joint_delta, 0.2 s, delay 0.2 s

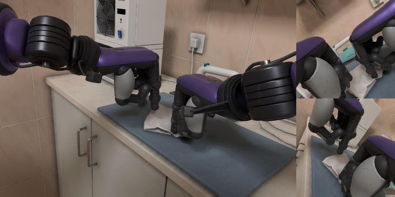R joints -53 121 41 124 11 -33 103, 797 -311 873, 36 21 -91, 87 26 41, 0, tips 37 77 141, 30 83 217, 11 76 130, -17 70 116, -39 68 105. L joints 90 13 -90 94 -149 42 -115, 839 -234 923, 31 -37 -88, -65 58 -48, 0, tips 36 -77 140, 30 -84 218, 11 -76 130, -18 -70 116, -39 -68 105. Torso joints 342. Camera 169 -255 1204, 93 5 -37, 8 -99 7

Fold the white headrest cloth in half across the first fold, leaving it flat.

R519499492504516505492500t501500500i501495498m500500501r500500501l500500500 L504500498494510495495501t500500500i500500500m500500500r500500500l500500500
